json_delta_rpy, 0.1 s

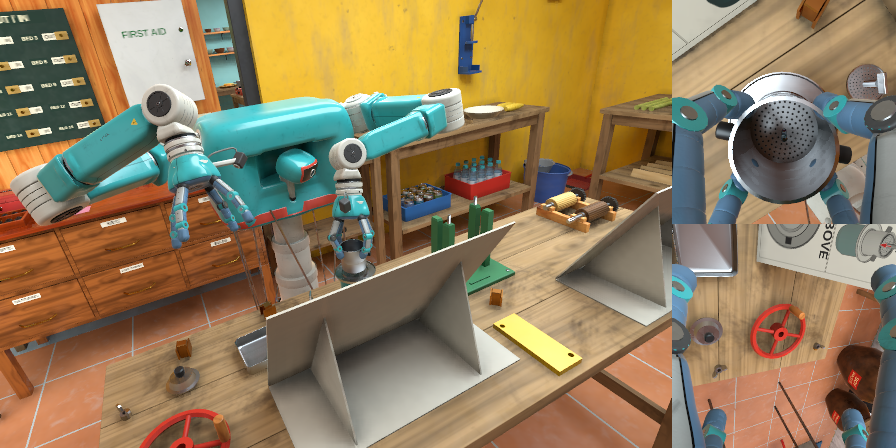R 474 -281 1094, 47 0 -88, 69 -62 37, 126, tips 0 -73 123, 72 0 123, 0 72 123, -72 0 123. L 440 1 931, 32 -21 -93, 13 -96 26, 54, tips 0 33 123, 33 0 123, 0 -34 123, -34 0 123. Base. Camera 1095 -339 1358, -82 38 -43, 47 88 -11

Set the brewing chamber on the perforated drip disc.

{"left": {"position": {"x": -0.1, "y": 0.1, "z": -2.2}, "grip": 0.31}}
